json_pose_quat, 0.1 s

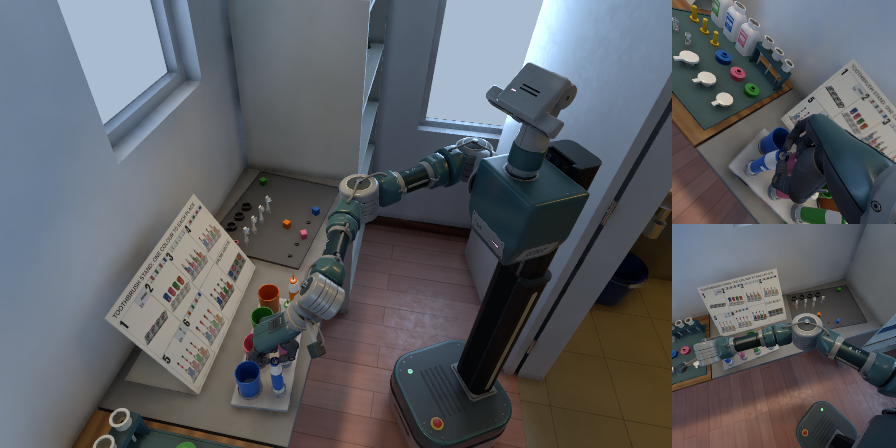R 689 126 144, 0 -1 -100, 98 -21 0, 7, tips 18 31 107, 18 61 108, 7 45 62, -10 43 56, -22 42 51. Base. Camera 749 643 1002, -26 -70 -66, -94 33 2
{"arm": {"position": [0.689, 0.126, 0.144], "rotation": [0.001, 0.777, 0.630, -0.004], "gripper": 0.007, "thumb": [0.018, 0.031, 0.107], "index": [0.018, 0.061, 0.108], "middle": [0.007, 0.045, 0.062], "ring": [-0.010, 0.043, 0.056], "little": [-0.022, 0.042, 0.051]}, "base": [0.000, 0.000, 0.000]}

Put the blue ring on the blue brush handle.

{"arm": {"position": [0.689, 0.126, 0.143], "gripper": 0.000, "thumb": [0.018, 0.034, 0.105], "index": [0.019, 0.056, 0.106], "ring": [-0.011, 0.043, 0.055]}}
